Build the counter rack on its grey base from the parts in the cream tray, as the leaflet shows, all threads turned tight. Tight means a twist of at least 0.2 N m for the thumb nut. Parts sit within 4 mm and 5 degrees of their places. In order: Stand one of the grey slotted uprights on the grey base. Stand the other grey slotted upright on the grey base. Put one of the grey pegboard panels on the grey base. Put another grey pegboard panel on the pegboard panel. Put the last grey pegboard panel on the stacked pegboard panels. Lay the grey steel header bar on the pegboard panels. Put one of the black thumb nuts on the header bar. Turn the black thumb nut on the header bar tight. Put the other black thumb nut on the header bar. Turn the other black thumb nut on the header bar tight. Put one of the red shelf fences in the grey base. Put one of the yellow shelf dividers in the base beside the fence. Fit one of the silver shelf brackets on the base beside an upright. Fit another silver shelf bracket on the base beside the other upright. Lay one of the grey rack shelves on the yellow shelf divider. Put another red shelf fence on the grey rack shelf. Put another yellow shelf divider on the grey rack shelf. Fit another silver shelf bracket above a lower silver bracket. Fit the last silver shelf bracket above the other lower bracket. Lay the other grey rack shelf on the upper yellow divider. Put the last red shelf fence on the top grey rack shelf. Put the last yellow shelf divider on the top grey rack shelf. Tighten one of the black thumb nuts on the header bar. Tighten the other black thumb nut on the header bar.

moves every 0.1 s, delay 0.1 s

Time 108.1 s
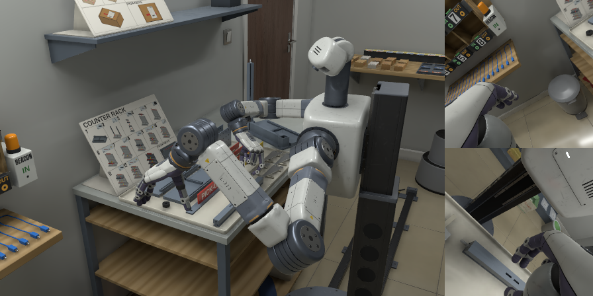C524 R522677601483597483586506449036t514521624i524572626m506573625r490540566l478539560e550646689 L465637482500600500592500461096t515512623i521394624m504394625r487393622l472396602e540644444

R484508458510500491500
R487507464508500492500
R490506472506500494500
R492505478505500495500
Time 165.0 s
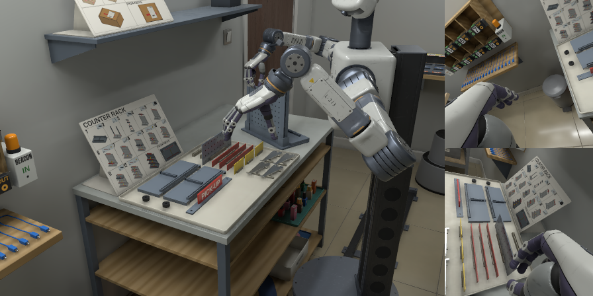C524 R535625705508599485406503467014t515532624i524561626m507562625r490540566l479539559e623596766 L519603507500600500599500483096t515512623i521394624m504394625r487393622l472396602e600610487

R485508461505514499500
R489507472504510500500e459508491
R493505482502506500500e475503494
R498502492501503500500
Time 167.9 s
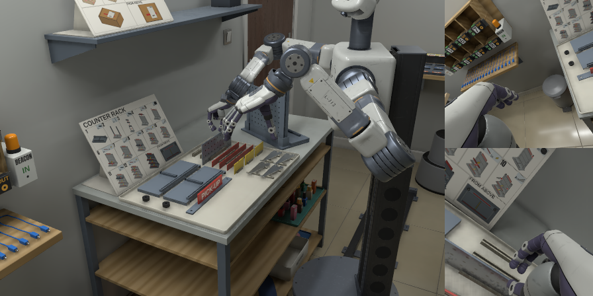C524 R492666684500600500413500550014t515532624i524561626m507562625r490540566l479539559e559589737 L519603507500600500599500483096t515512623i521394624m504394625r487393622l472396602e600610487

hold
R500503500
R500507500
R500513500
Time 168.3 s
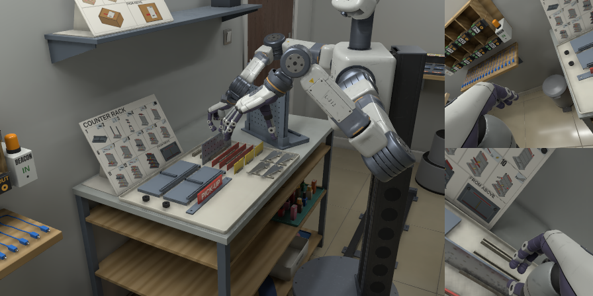C524 R493666684500600500413500550014t515532624i524561626m507562625r490540566l479539559e558589737 L519603507500600500599500483096t515512623i521394624m504394625r487393622l472396602e600610487

R500515499
R500515500
R500514500
R500510501
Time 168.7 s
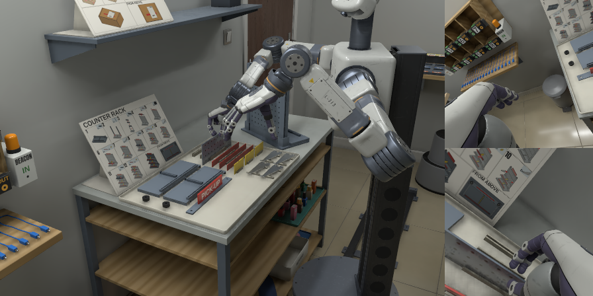C524 R493672684500600500413500550014t515532624i524561626m507562625r490540566l479539559e558592736 L519603507500600500599500483096t515512623i521394624m504394625r487393622l472396602e600610487

R501507500
hold
R500501500
hold
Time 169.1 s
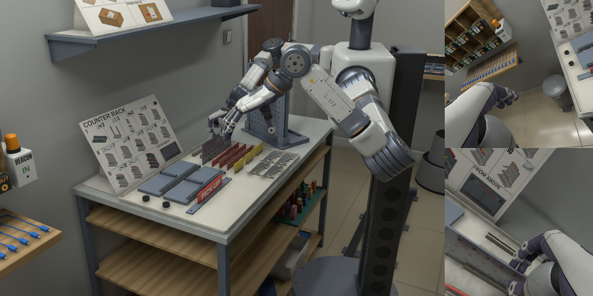C524 R493674684500600500413500550014t515532624i524561626m507562625r490540566l479539559e558594736 L519603507500600500599500483096t515512623i521394624m504394625r487393622l472396602e600610487

hold
Rt500505500i500494500m500495500
hold
Rt500505500i500494500m499495500
Rt500504500i500494500m499495500
Rt500504500i500495500m500495500
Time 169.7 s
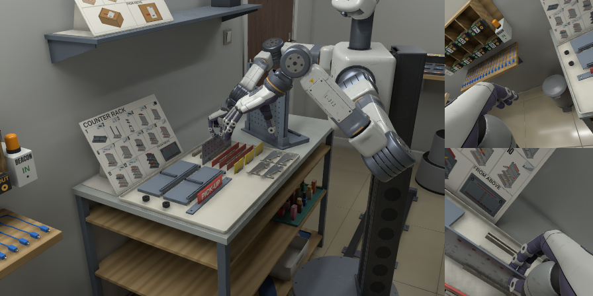C524 R493674684500600500413500550004t515537624i524556626m507557625r490540566l479539559e558594736 L519603507500600500599500483096t515512623i521394624m504394625r487393622l472396602e600610487

Rt500505500i499497499m500495500
Rt501510496i498494497m500497497r500500499
R500501500t502520491i497489495m499493495r500500497l501501498
Rt504528486i496485493m499489492
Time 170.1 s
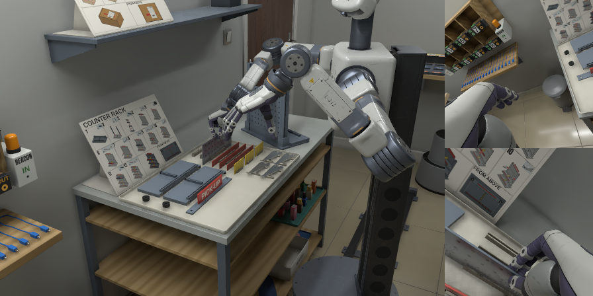C524 R493674684500600500413500550000t515539625i524553626m506553626r490540566l479539559e558594736 L519603507500600500599500483096t515512623i521394624m504394625r487393622l472396602e600610487

Rt503526488m499489494r500500497l501500497
Rm499489494r500500497l500500498
Rl500500498
Rt504526488r500500497l500500498
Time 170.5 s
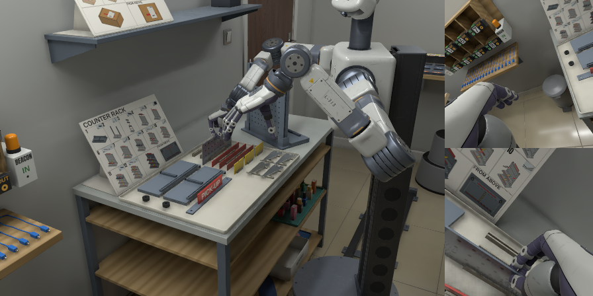C524 R493675684500600500413500550000t515540624i523552626m506553624r490540562l479539556e557594736 L519603507500600500599500483096t515512623i521394624m504394625r487393622l472396602e600610487

hold
Rr500501497l500501498
R500499500
R500496500
R500492500r500501498l500501498
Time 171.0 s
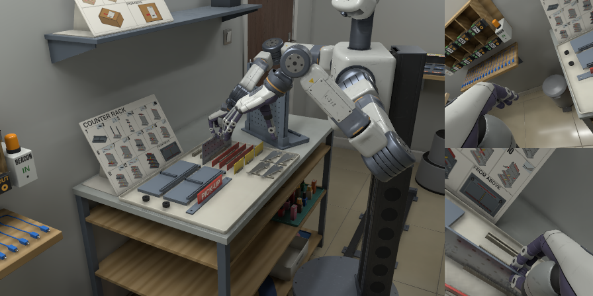C524 R493675684500600500413500550000t515540624i523553626m506553624r490541558l478540553e557594736 L519603507500600500599500483096t515512623i521394624m504394625r487393622l472396602e600610487

R500486500e501489501
R500481500
R500477500r499501499l500501499
R500477500
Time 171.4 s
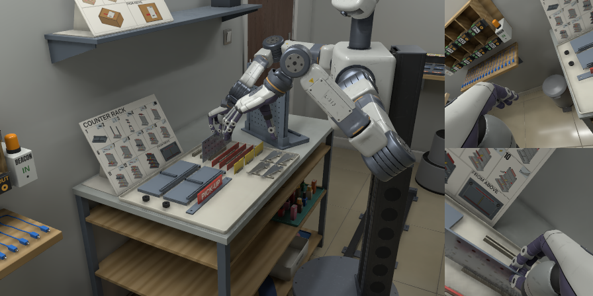C524 R492670684500600500413500550000t515540624i523552626m506553624r490542556l478541551e558591736 L519603507500600500599500483096t515512623i521394624m504394625r487393622l472396602e600610487

R500482500
R500488499
hold
R500497500
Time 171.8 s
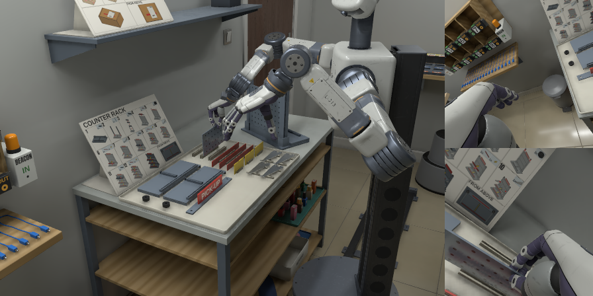C524 R493663684500600500413500550000t515540624i523552626m506553624r490543556l478542551e559588737 L519603507500600500599500483096t515512623i521394624m504394625r487393622l472396602e600610487

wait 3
Rt503526488l501498502
hold
hold
Rl502498502
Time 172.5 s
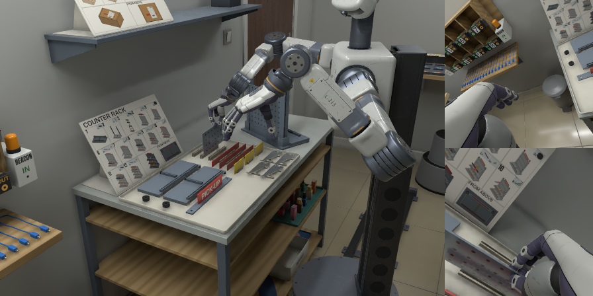C524 R493662684500600500413500550000t514541624i523552626m506553624r490543556l478540552e559588737 L519603507500600500599500483096t515512623i521394624m504394625r487393622l472396602e600610487

hold
hold
R500500500
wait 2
R502497502500499500500
R505493504500497500500
R510485509500494500500
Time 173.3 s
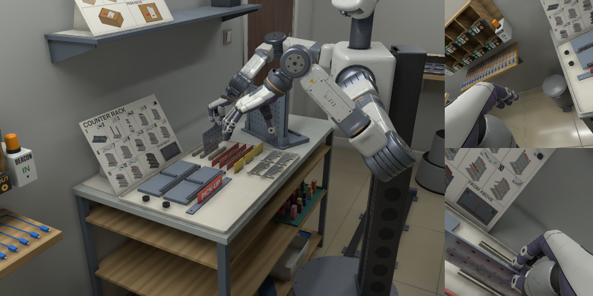C524 R493662684500600500413500549000t514541624i523552626m506553624r490543556l479539553e559587737 L519603507500600500599500483096t515512623i521394624m504394625r487393622l472396602e600610487

R515477513500491500500e522485520
R521467519500487500500e533481527
R526460522500485500500e543481532
R528456524500483501500e551484534
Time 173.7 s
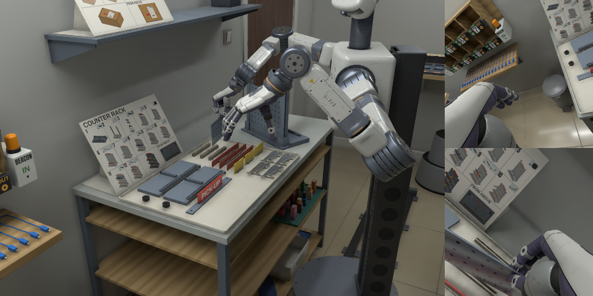C524 R501649691500600500406500534000t514541624i523552626m506553624r490543556l479539553e572581748 L519603507500600500599500483096t515512623i521394624m504394625r487393622l472396602e600610487

R529454525499483501500e555487531
R529453525499482500500
R529452524500482500500
R529452523500482500500
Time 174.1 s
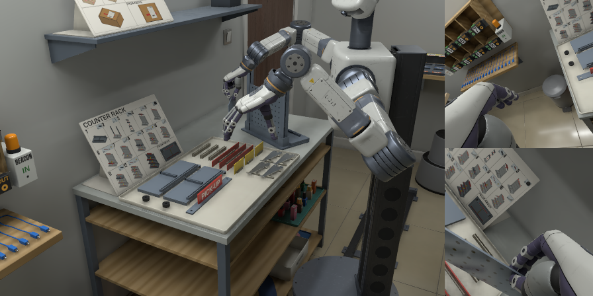C524 R511633699499600499401499513000t514541624i523552625m506553624r490543556l479539553e589577757 L519603507500600500599500483096t515512623i521394624m504394625r487393622l472396602e600610487

R529453523500483501500
R529453523500483501500
R529453524501482500500
R530455525501483500500
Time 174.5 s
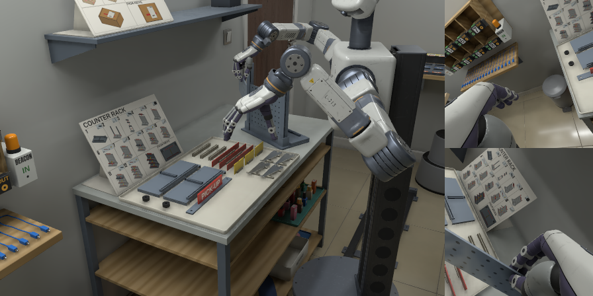C524 R524612710497600499401497487000t514541624i523552625m506553624r490543556l479539553e613580765 L519603507500600500599500483096t515512623i521394624m504394625r487393622l472396602e600610487

R531456526501483500500
R531457527501483500500
R531459527501483500500
R531462527500484500500
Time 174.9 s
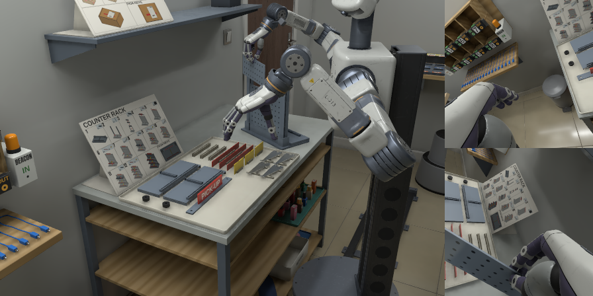C524 R534597718496600499406496467000t514541624i523552625m506553624r490543556l479539553e622583766 L519603507500600500599500483096t515512623i521394624m504394625r487393622l472396602e600610487

R530467527501486500500
R526475524501488499500
R521483520501491499500
R514493514500494499500
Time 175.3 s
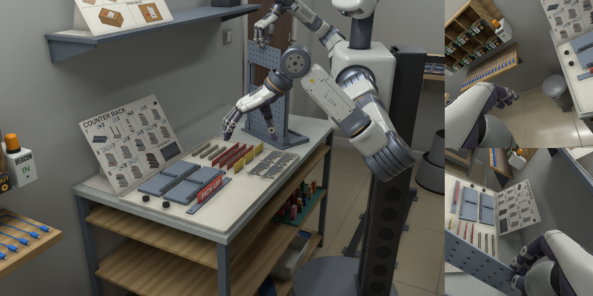C524 R546586728496600499413496450000t514541624i523552625m506553624r490543556l479539553e628586766 L519603507500600500599500483096t515512623i521394624m504394625r487393622l472396602e600610487

R509500508500496499500
R504504504
R501506501
R500504500
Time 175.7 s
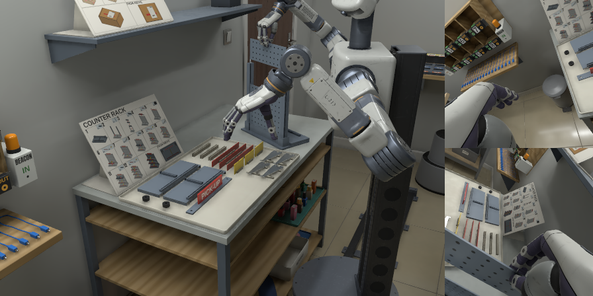C524 R549585731497600499416497446000t514541624i523552625m506553624r490543556l479539553e631588766 L519603507500600500599500483096t515512623i521394624m504394625r487393622l472396602e600610487

hold
hold
R500500500500501501500
hold
R500500501500501502500
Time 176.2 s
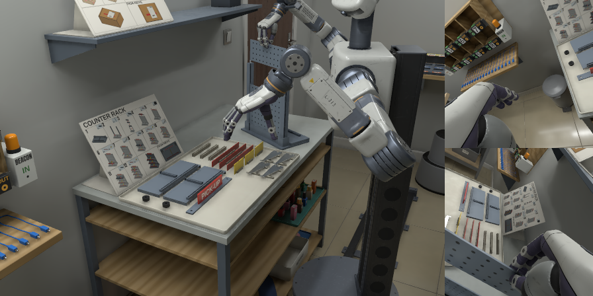C524 R549586731497600499415497447000t514541624i523552625m506553624r490543556l479539553e631588766 L519603507500600500599500483096t515512623i521394624m504394625r487393622l472396602e600610487

hold
R500500500
hold
hold
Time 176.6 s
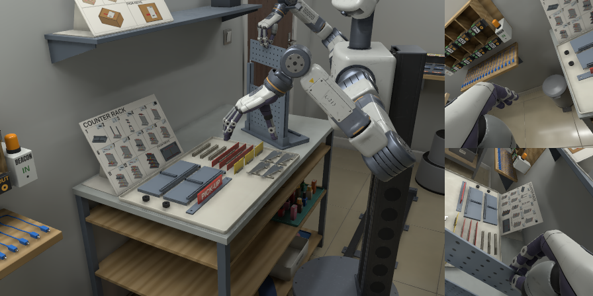C524 R549586732495600499415495447000t514541624i523552625m506553624r490543556l479539553e632589766 L519603507500600500599500483096t515512623i521394624m504394625r487393622l472396602e600610487

hold
R500501499
R500502499
R500503499
R500504500
R500505500
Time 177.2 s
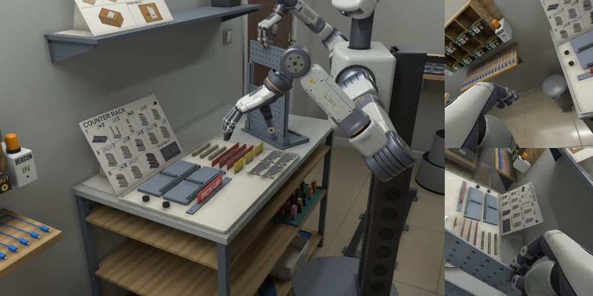C524 R549587731495600499415495447000t514541624i523552625m506553624r490543556l479539553e632589766 L519603507500600500599500483096t515512623i521394624m504394625r487393622l472396602e600610487

R500505500
R500505500
R500505500
R500505500
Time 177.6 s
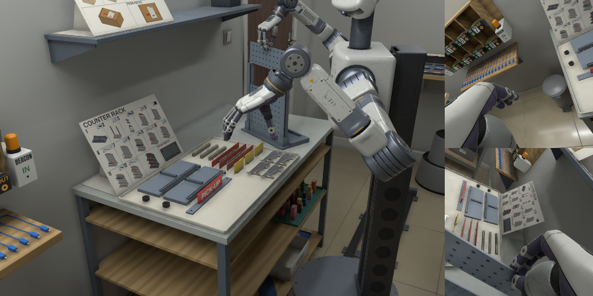C524 R549589731495600499415495447000t514541624i523552625m506553624r490543556l479539553e633590766 L519603507500600500599500483096t515512623i521394624m504394625r487393622l472396602e600610487

R500505500
R500505500
R500504500
hold
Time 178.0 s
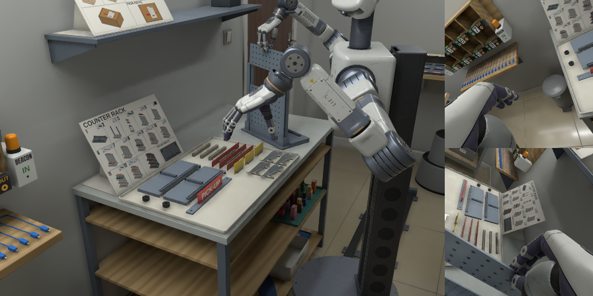C524 R549591731495600499415495447000t514541624i523552625m506553624r490543556l479539553e634591765 L519603507500600500599500483096t515512623i521394624m504394625r487393622l472396602e600610487

R500501500
hold
hold
R500502501499500500500
R500505501
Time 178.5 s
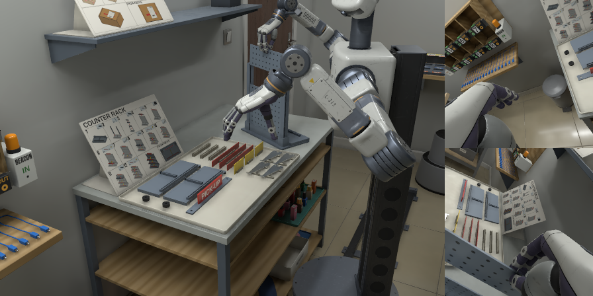C524 R549592731495600499415495447000t514541624i523552625m506553624r490543556l479539553e635591765 L519603507500600500599500483096t515512623i521394624m504394625r487393622l472396602e600610487

R500511502498500499500
R499518502498500499500
R499528502498500499500
R500535502498500499500
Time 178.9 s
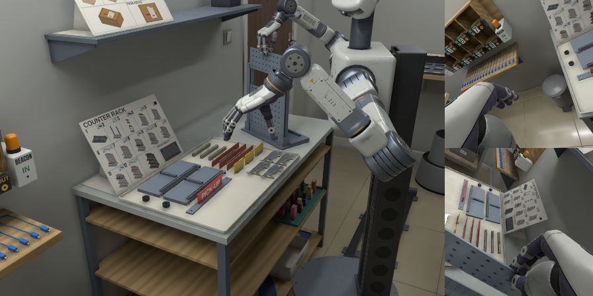C524 R549596732496600497415495448000t514541624i523552625m506553624r490543556l479539553e636593765 L519603507500600500599500483096t515512623i521394624m504394625r487393622l472396602e600610487

R501537501e513515497 Le501500500
R500534500
R500525499
R500517500
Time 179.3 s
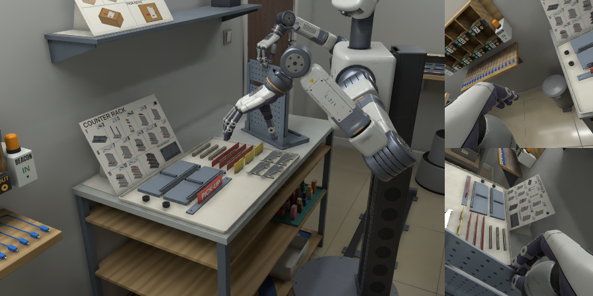C524 R549610732497600495415495448000t514541624i523552625m506553624r490543556l479539553e642598764 L519603507500600500599500483096t515512623i521394624m504394625r487393622l472396602e600610487

R500509500
R500504500
hold
hold
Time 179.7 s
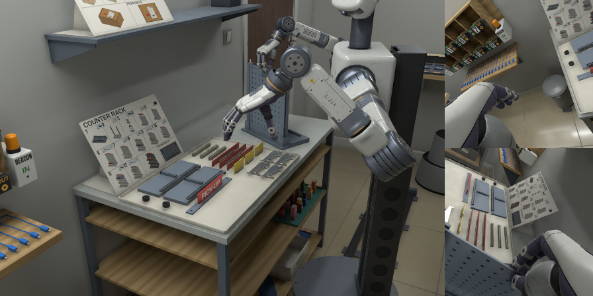C524 R549615732497600495415495448000t514541624i523552625m506553624r490543556l479539553e643599764 L519603507500600500599500483096t515512623i521394624m504394625r487393622l472396602e600610487

R500502500t502520492i498489496m499492496l500499501
Rt501507498i499496499m500497499l500500501
Rt500499500i500501500m500501500l500501500
Rt500497500i500504500m500503500l500501500
Rt500495500i500507501m500505500
Rt501493500i500509499m500508500r500498504l501500502
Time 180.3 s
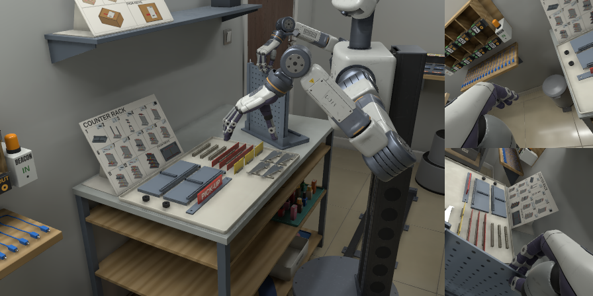C524 R549615732497600495415495448002t514538624i524555626m506556625r489543556l478539554e643599763 L519603507500600500599500483096t515512623i521394624m504394625r487393622l472396602e600610487

Rt501495500i500505499m501505500r500499504l501500503
R500499500r500498507l501500503
Rl500500503
Rr500500503l500500503
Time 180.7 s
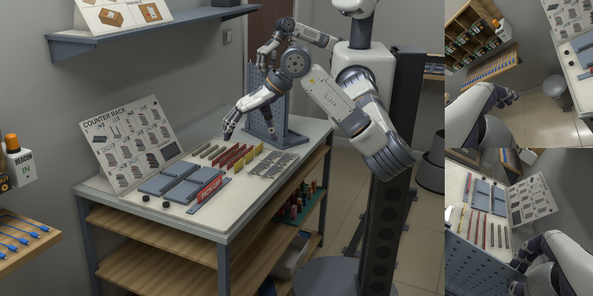C524 R549615732497600495415495448014t515532624i524561625m507561625r490541562l479539557e644599763 L519603507500600500599500483096t515512623i521394624m504394625r487393622l472396602e600610487

Rr500500502
Rr500500502
hold
Rr500500501
R500499500t500498500i500502500m500502500
R500496500
R500491500r500500501
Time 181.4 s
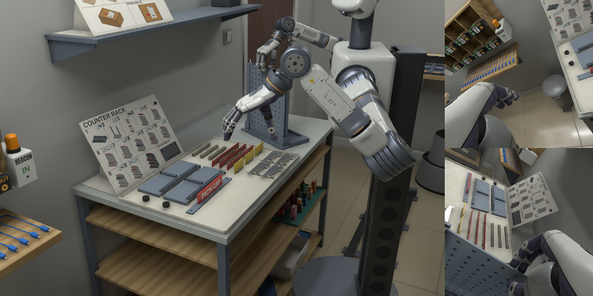C524 R549614732497600495415495448017t515531624i524563625m507563625r490540565l478539559e643599764 L519603507500600500599500483096t515512623i521394624m504394625r487393622l472396602e600610487

R500486500
R500482498501500500500
R499480494502499500500
R496481485505498499500
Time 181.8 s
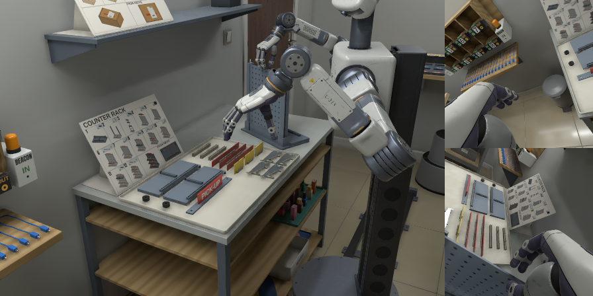C524 R549609732497600496415495448018t515530624i524563625m507563625r490540566l478539559e642598764 L519603507500600500599500483096t515512623i521394624m504394625r487393622l472396602e600610487

R491485473508497498500
R487492461512497498500
R484498451515498498500
R483504446515499498500e451462498
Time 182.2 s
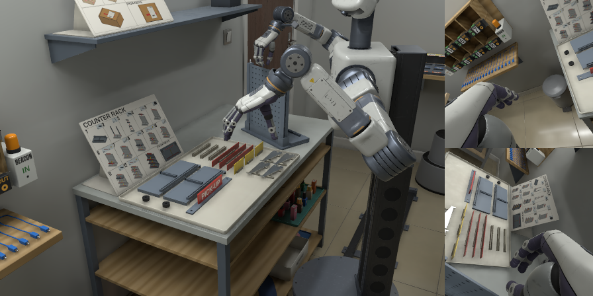C524 R545604721499600508417504444018t515530624i524563625m507563625r490540566l478539559e632590766 L519603507500600500599500483096t515512623i521394624m504394625r487393622l472396602e600610487

R482510444514500499500e447459493
R482516445512501500500e445461488
R483522446510503501500e443464483
R484526449507505501500
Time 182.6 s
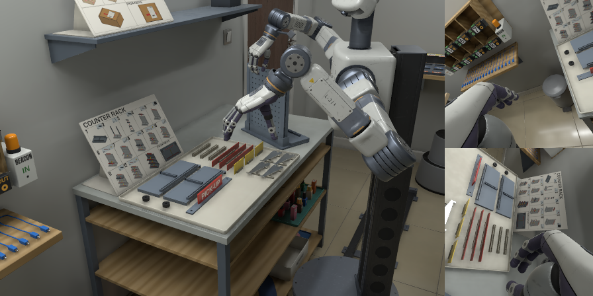C524 R538608700501596527417516447018t515530624i524563625m507563625r490540566l478539559e612575763 L519603507500600500599500483096t515512623i521394624m504394625r487393622l472396602e600610487

R484530452505506502500
R483533453502508503500
R483535455500509504500
R483535456498510504500e446492464
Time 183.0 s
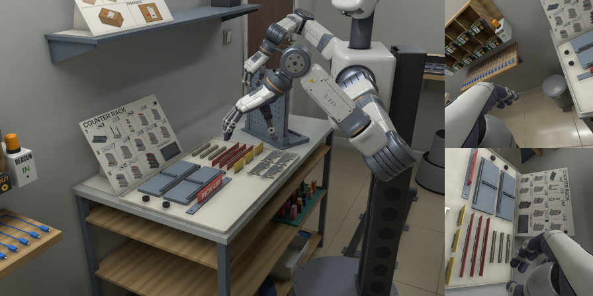C524 R532620681501594533412516456018t515530624i524563625m507563625r490540566l478539559e589565754 L519603507500600500599500483096t515512623i521394624m504394625r487393622l472396602e600610487

R483535457497511504500
R482535457496512504500
R482536458494513505500
R481536458493513505500
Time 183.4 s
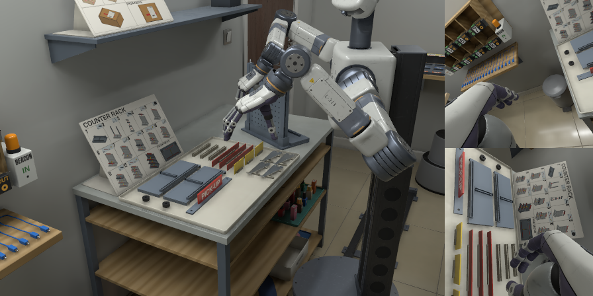C524 R525634664501595530406511469018t515530624i524563625m507563625r490540566l478539559e568564739 L519603507500600500599500483096t515512623i521394624m504394625r487393622l472396602e600610487

R480535458492514505500e461521458
R479534458492514504500e465523457
R479533458491515504500e469527457
R479532457490515504500e473531459
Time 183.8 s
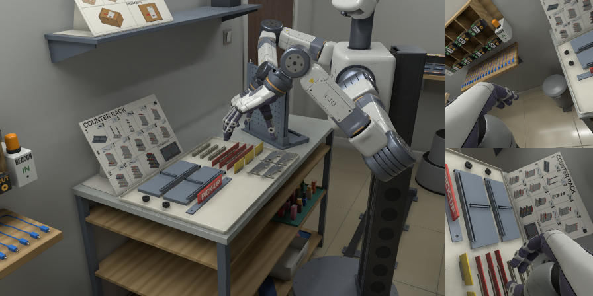C524 R517648647500598520401503487018t515530624i524563625m507563625r490540566l478539559e551572722 L519603507500600500599500483096t515512623i521394624m504394625r487393622l472396602e600610487

R478531457490515504500e477532459
R477530457489515504500e481534458
R476529457489515504500e485533459
R476528456488516504500e488534460
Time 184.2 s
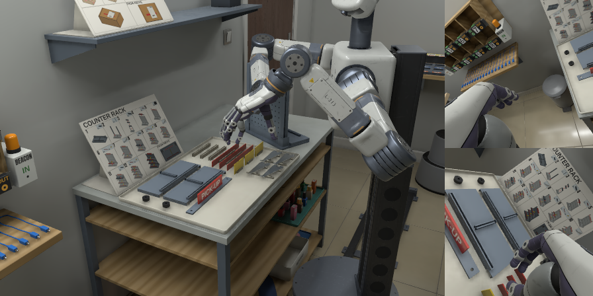C524 R506662627497600504401497510018t515530624i524563625m507563625r490540566l478539559e540588702 L519603507500600500599500483096t515512623i521394624m504394625r487393622l472396602e601609487

R476527456488516504500e492533458
R476525457488515503500e496539461
R475522458488514503500e502552467
R478520462489513502500e507557469
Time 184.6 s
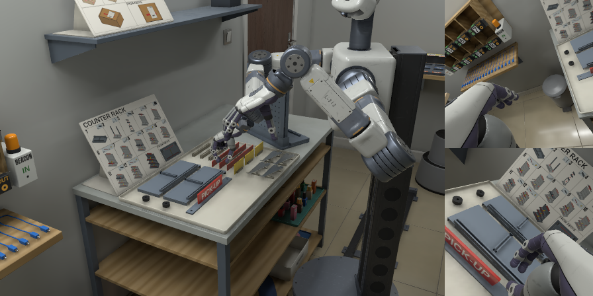C524 R496672609493599489405496531018t515530624i524563625m507563625r490540566l478539559e539604686 L519602506500600500599500483096t515512623i521394624m504394625r487393622l472396602e600609487

R481518468491512502500e511554471
R484514474492510502500e511541474
R487511479494508501500e511531478
R490508485495505501500e509522483
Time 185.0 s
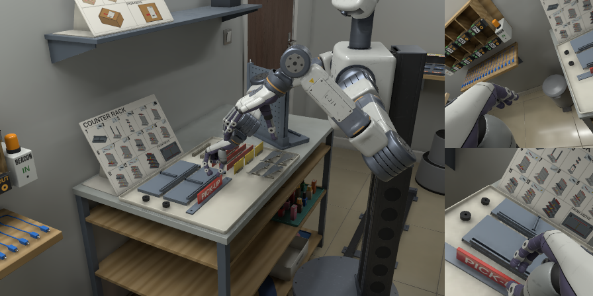C524 R490677599489598480410499544018t515530624i524563625m507563625r490540566l478539559e542618677 L519603507500600500599500483096t515512623i521394624m504394625r487393622l472396602e600610487

R494504490497503501500e507515489
R496502495498502501500e504509494
R499501498
hold
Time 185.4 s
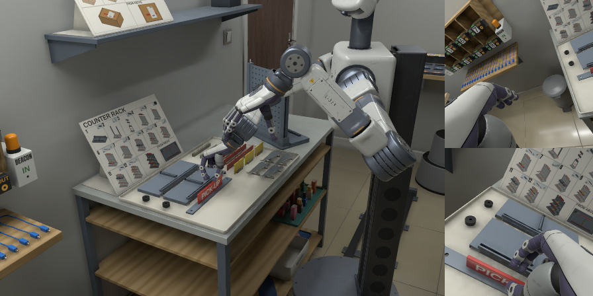C524 R488679595488597477412500548018t515530624i524563625m507563625r490540566l478539559e544625672 L519603507500600500599500483096t515512623i521394624m504394625r487393622l472396602e600610487

hold
R499503501
R499507501
R499511501
R499514500
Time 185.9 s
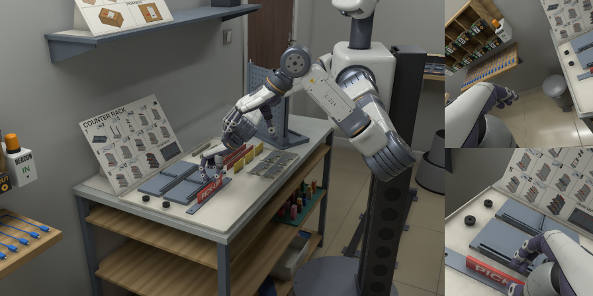C524 R488680595488597477412500548018t515530624i524563625m507563625r490540566l478539559e545626672 L519603507500600500599500483096t515512623i521394624m504394625r487393622l472396602e600610487

R500514500
R500512500
R500509500
R500507500
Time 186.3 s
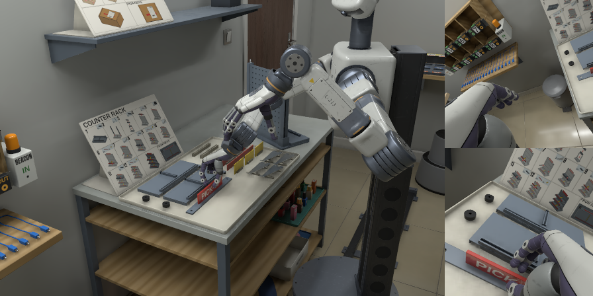C524 R488685595488597477412500548018t515530624i524563625m507563625r490540566l478539559e546628671 L519603507500600500599500483096t515512623i521394624m504394625r487393622l472396602e600610487

hold
hold
hold
Rt500504500i500496500m500496500
hold
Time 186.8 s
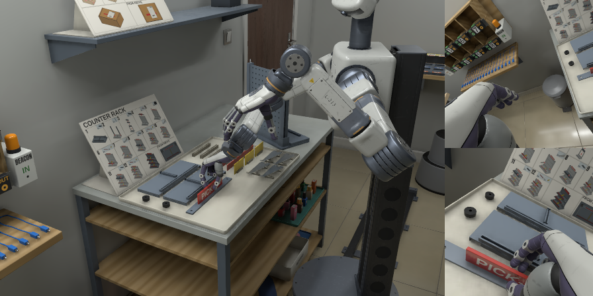C524 R488687595488597477412500548018t515530624i524563625m507563625r490540566l478539559e546629671 L519603507500600500599500483096t515512623i521394624m504394625r487393622l472396602e600610487

Rt500504500i500496500
Rt500503500i500496500m500496500
Rt500503500i500496500
Rt500503500i500495500m500496500
